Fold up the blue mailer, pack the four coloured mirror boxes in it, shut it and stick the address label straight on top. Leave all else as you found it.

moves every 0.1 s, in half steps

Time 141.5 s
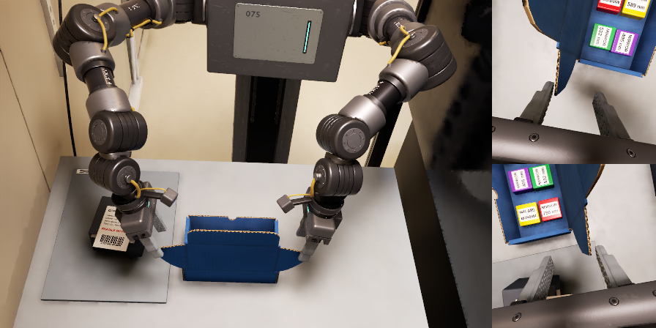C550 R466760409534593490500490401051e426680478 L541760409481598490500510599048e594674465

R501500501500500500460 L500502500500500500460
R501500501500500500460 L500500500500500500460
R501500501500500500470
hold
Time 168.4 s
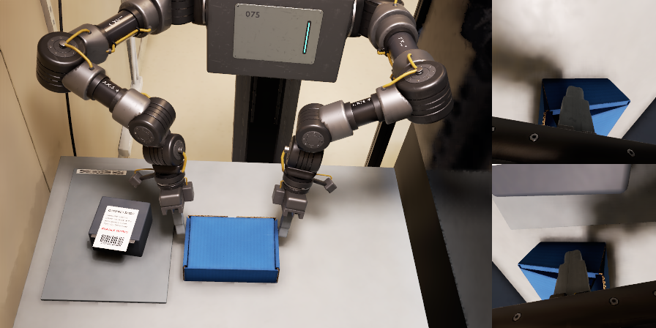C550 R474785433517592464500536593000e410701483 L534785433484592464501463407000e598691460

R506468481531498499500 L496468480533502503500
R506472481531498499500 L495470482531500502500
R505472480530498500500 L496472480530500503500
R501476479528500499500 L499476480528500502500
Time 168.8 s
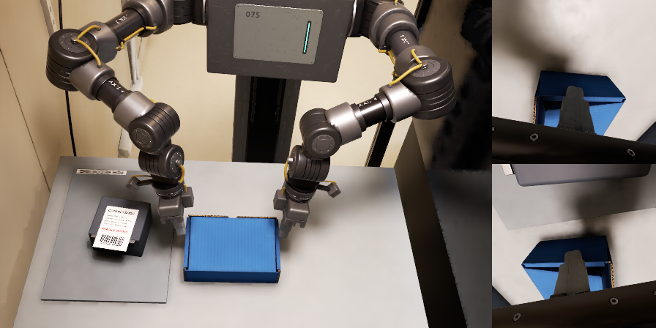C550 R475779429517597484499517599000e417696479 L534779429483597483501483401000e599689460

R501476479528500499500 L501476479528500502500
R501480479527500500500 L501478479527500500500
R501480479527500500500 L499480477527500500500
R501484479526500502500e577482473 L499484477524500500500
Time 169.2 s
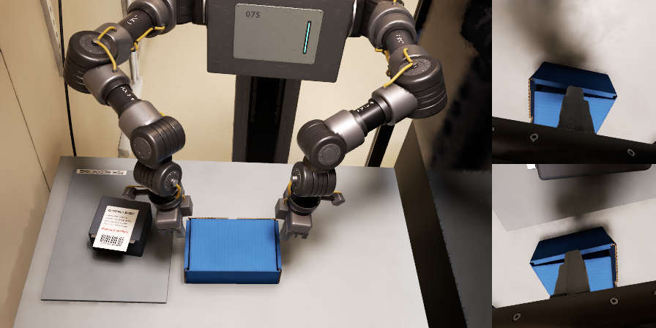C550 R475775425518598502499498600000e428693474 L534775425483598502501502400000e594688460

R501486479524500500500e583480475 L501486479524500500500
R501488482521500501500e583484478 L502490480521500501500
R499488483518502501500e577494481 L499490483518500501500
R501492487 L498492490
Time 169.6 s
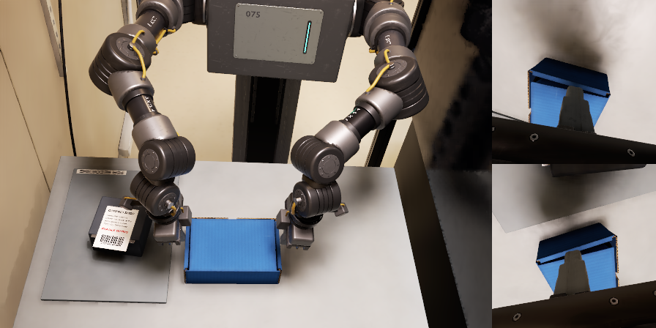C550 R475773421517597516500484599000e444690470 L534773421482597516501516401000e584690461

R500496494503500500500
hold
L500500500500500500500
L500500500
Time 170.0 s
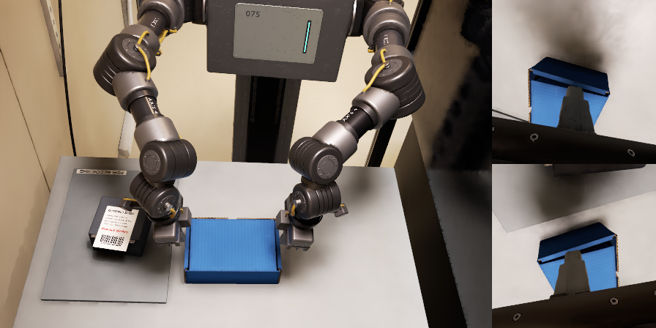C550 R475773421517597516499484599000e447690469 L534773421482597516501517401000e583690461

hold
hold
R493516513486500501500 L509514514484500499500
R487530526469498501500 L517526529467500497500
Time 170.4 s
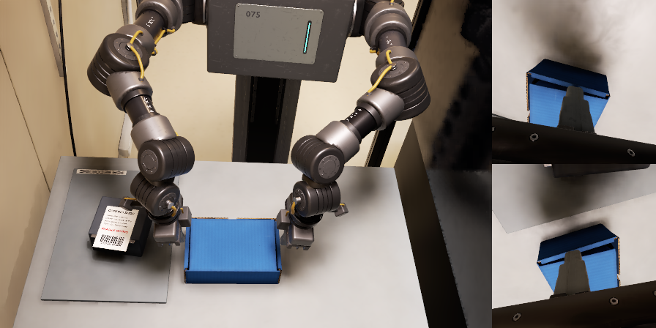C550 R474775422517598511499489599000e443690470 L535775422483598510501511401000e585690460

R486536533457498499500 L516534539457498499500
R491536533453498498500 L509536538455498499500e575504501
R493542531453500498500 L507542534456498500500e545508501
R495546528456500498500 L504546531456500500500
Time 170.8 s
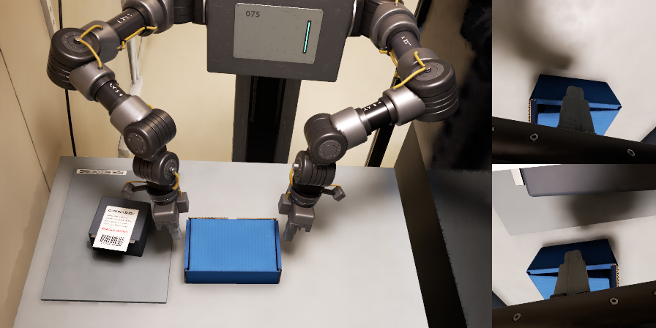C550 R472783428517597480498520598000e418695478 L537782429484597480502480402000e601691460

R498548526456498498500e436538534 L503550530456500500500
R500544524457498499500 L501548528456500500500
R500538524463498499500 L500538524463500499500
R502528518472500498500 L498528517472500498500
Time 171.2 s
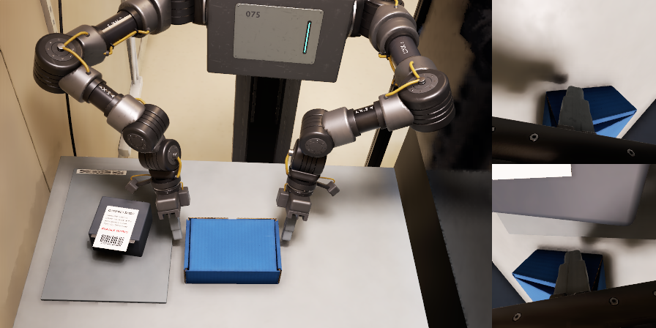C550 R472791433519588456497546589000e408704484 L537791435484588455502454411000e601696459

R507516510484500499500 L490516507484498499500
R514508502494500500500 L485508502
R517502499 L486502498497500500500
R516500501 L489500500
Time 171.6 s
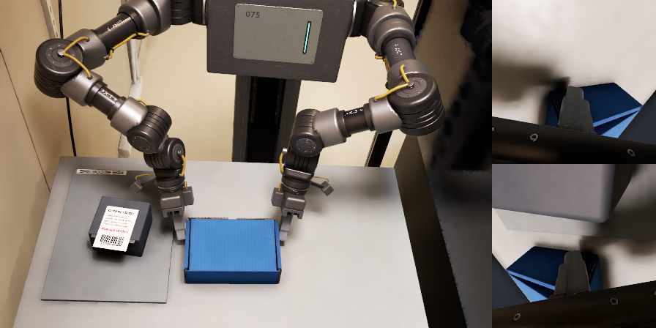C550 R475793433518586452498550587000e407707484 L535793435484585450502450414000e596698458

L493500502
hold
L493496499501500501500
R507496498504498498500 L493494499504500501500
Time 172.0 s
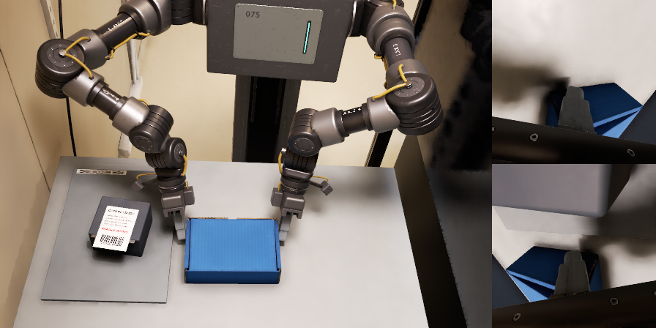C550 R475793434518586452497549587000e408707484 L535793435485586450502450413000e595698458

R507492498507498498500 L493492499507500501500
R507488498507500498500 L493490499509502502500
R507488498510500498500 L493488499510502504500
R507486498511498500500 L494486497510502504500
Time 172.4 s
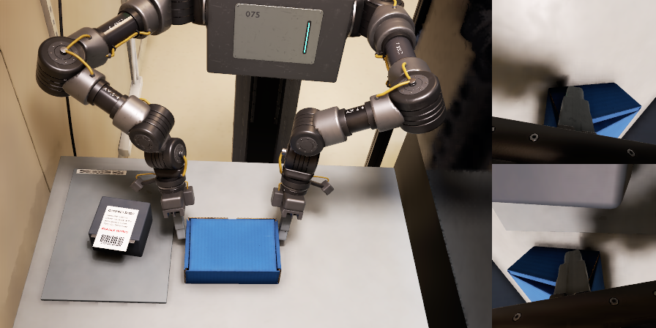C550 R475791433517589457498544590000e409704483 L534791435485588455502455411000e596697459

R507486495513498498500 L494486497511500502500
R507486495513498498500 L493486496513500504500
R507486495511500497500 L493486496513500504500
R507486495510500498500 L493486496511502502500
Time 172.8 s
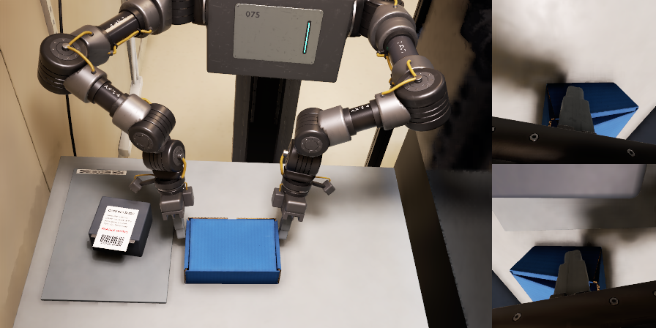C550 R475789432517592464498537593000e411702482 L534789434485592463503463407000e598695459

R508488497510498498500 L494488497510502501500
R508490497508498500500 L494490497509502502500
L494492497
hold
